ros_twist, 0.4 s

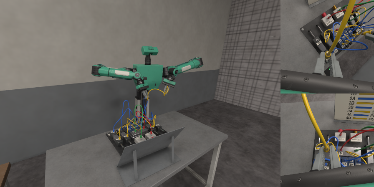R 534 -191 347, 48 29 -83, 46 -89 -4, 13. L 537 -16 369, 12 -41 -91, -50 -81 30, 12. Base. Camera 1556 -603 706, -91 31 -29, 32 95 1

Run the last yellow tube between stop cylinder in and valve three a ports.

right_twist: {linear: {x: -0.022, y: -0.211, z: -0.064}, angular: {x: 0.06, y: -0.04, z: 0.08}}
right_gripper: {position: 0.000}
left_twist: {linear: {x: 0.033, y: -0.096, z: -0.098}, angular: {x: -0.06, y: -0.48, z: -0.52}}
left_gripper: {position: 0.000}
cmd_vel: {linear: {x: 0.000, y: 0.000}, angular: {z: 0.000}}
